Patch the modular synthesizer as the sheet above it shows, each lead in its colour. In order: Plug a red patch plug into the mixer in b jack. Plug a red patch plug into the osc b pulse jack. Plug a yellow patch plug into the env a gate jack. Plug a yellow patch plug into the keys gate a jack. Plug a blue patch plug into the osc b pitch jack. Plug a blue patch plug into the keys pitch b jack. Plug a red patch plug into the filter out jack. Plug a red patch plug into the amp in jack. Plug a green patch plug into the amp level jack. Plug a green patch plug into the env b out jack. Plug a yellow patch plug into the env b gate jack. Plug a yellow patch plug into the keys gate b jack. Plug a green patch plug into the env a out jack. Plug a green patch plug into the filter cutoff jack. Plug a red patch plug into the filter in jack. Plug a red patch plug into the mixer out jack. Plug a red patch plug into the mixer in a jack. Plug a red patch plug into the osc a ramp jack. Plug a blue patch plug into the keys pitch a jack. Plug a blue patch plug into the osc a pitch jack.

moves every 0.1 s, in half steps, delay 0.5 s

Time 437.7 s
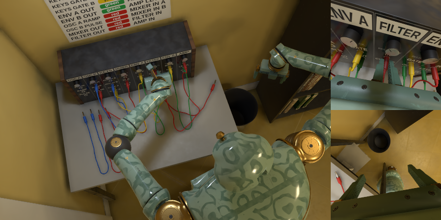C569 R596829409500600500597500475110e649753365 L466816415483566573597500523012e438766315

hold
hold
L501500496500500500511
hold
hold
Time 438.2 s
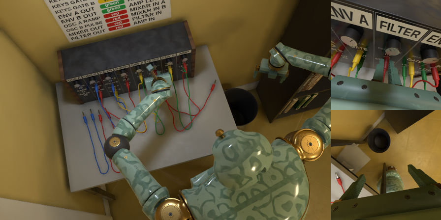C569 R596830410500600500597500475110e649753366 L466816415482565574597500523012e437767314

hold
L501494497
L504488492
L506476479
L509466465e478476484
L517464452500504500500e474474479
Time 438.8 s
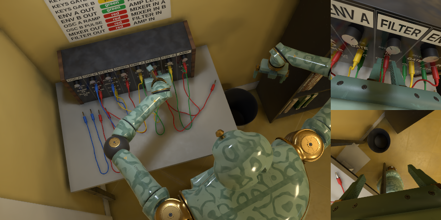C569 R596830410500600500597500475110e649753365 L466816415482565574597500523023e437767314

L532470445500508500500e473480477
L551488445500514500500
L572510450500522500500
L586528460500528500500
L594540466500532500500
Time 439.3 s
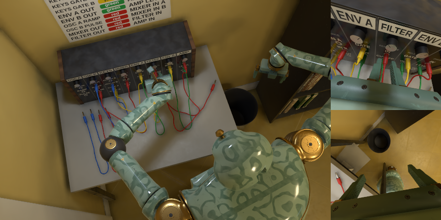C569 R596830410500600500597500475110e649753365 L468810408483565574597500522023e433763311

L599544468500536500500
L600544470502536499500
L599544468501536497500
L599542468499536498500
L595544474500534500500
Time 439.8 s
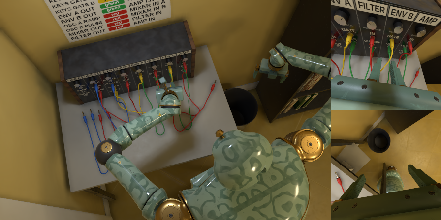C569 R596829410500600500597500475110e649753365 L487814396498565576600500502023e431765309

L585546484500528500500
L569546498499522498500
L552546516499514498500
L539546533500508500500
L529548543
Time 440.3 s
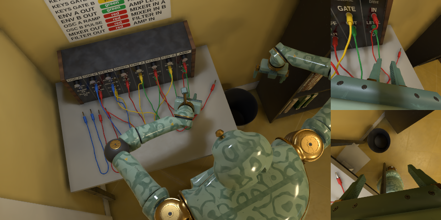C569 R596829410500600500597500475110e649753365 L512826388522565573596500471023e438773313

L523546547
L517542545
L513534538
L509524526
L505512515
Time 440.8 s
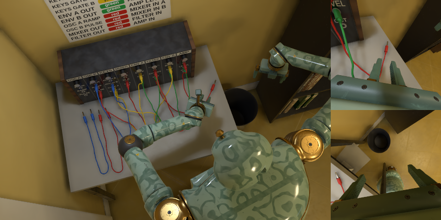C569 R596830410500600500597500475110e649753365 L526838394531565569591500460023e450780319

hold
hold
hold
L502502506
L507508514
